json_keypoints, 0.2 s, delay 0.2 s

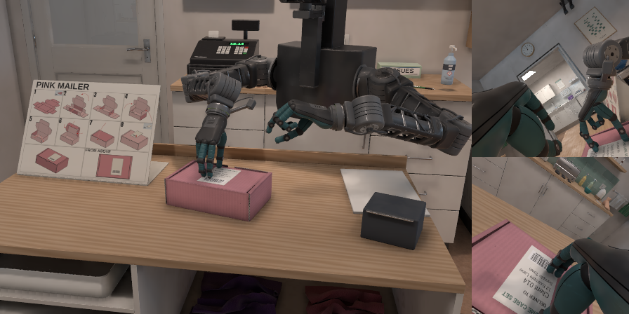R 678 19 88, 3 1 -100, 97 23 3, 64, tips 14 10 126, 23 89 127, 6 90 125, -10 40 63. L 648 188 205, 40 -62 -68, -39 55 -74, 8, tips 15 -31 124, 16 -64 126, 7 -43 74, -10 -41 66. Base. Camera 1608 750 547, -77 -54 -34, -58 81 0
{"right": {"points": [674.5, 17.8, 208.1, 637.2, 9.5, 86.8, 719.0, 28.7, 89.5], "thumb": [13.9, 10.2, 125.8], "index": [23.2, 89.0, 126.7], "middle": [6.1, 89.5, 125.2], "ring": [-10.1, 40.4, 63.3]}, "left": {"points": [599.7, 261.9, 286.4, 642.5, 195.4, 195.1, 653.4, 180.1, 215.6], "thumb": [15.1, -30.5, 124.3], "index": [15.5, -63.5, 125.6], "middle": [6.6, -43.2, 73.9], "ring": [-9.6, -40.6, 65.6]}, "base": [0.0, 0.0, 0.000]}

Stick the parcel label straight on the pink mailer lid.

{"right": {"points": [682.7, 22.2, 197.0, 647.8, 14.7, 76.5, 720.9, 30.1, 77.5], "thumb": [15.5, 15.7, 125.2], "index": [22.9, 87.4, 125.6], "middle": [6.0, 89.6, 125.7], "ring": [-10.1, 41.4, 58.4]}, "left": {"points": [599.5, 261.5, 285.2, 641.8, 194.8, 193.7, 652.8, 179.4, 214.4], "thumb": [15.2, -30.2, 125.1], "index": [15.2, -64.1, 125.2], "middle": [6.6, -43.6, 73.7], "ring": [-9.6, -41.1, 65.2]}, "base": [0.0, 0.1, 0.000]}
